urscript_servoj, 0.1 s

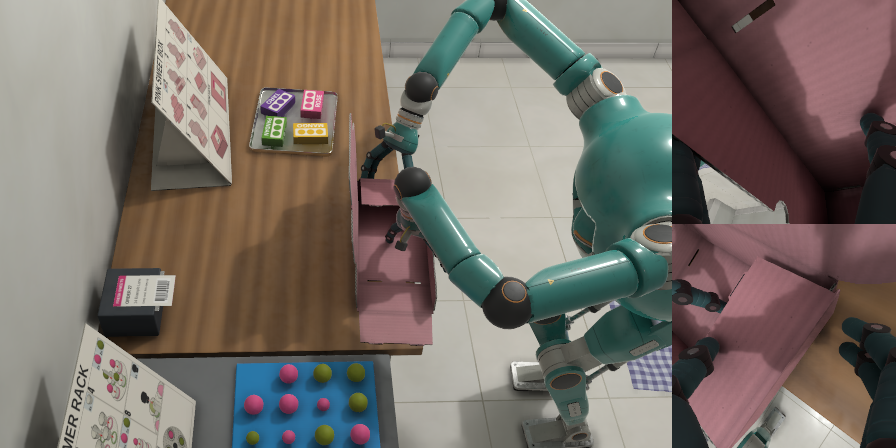R joints 145 75 -115 109 -69 34 -68, 584 -107 869, 33 48 -81, 56 -79 -24, 104, tips 0 -65 144, 12 56 147, -12 56 147. L joints 112 48 -63 89 -80 98 32, 515 55 824, -18 -10 -98, 81 -57 -9, 126, tips 0 75 145, 12 -74 147, -12 -74 147. Torso joints 317. Base. Camera 779 1124 2094, -5 -67 -74, -100 4 3
servoj([2.5369, 1.3052, -2.0149, 1.8979, -1.2094, 0.5937, -1.1802]) # right
rq_move(45) # right
set_thumb([0.000, -0.065, 0.144]) # right
set_index([0.012, 0.056, 0.147]) # right
set_middle([-0.012, 0.056, 0.147]) # right
servoj([1.9478, 0.8330, -1.0975, 1.5484, -1.4013, 1.7035, 0.5653]) # left
rq_move(0) # left
set_thumb([0.000, 0.075, 0.145]) # left
set_index([0.012, -0.074, 0.147]) # left
set_middle([-0.012, -0.074, 0.147]) # left
set_torso([0.317])
set_base([0.000, 0.000, 0.0000])

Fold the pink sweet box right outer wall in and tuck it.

servoj([2.5690, 1.2686, -2.0371, 1.8857, -1.2249, 0.6332, -1.0855]) # right
rq_move(60) # right
set_thumb([0.000, -0.057, 0.145]) # right
set_index([0.012, 0.052, 0.147]) # right
set_middle([-0.012, 0.052, 0.147]) # right
servoj([1.9445, 0.8156, -1.1093, 1.5170, -1.3930, 1.7178, 0.5523]) # left
rq_move(19) # left
set_thumb([0.000, 0.070, 0.148]) # left
set_index([0.012, -0.073, 0.147]) # left
set_middle([-0.012, -0.073, 0.147]) # left
set_base([0.000, 0.000, 0.0001])
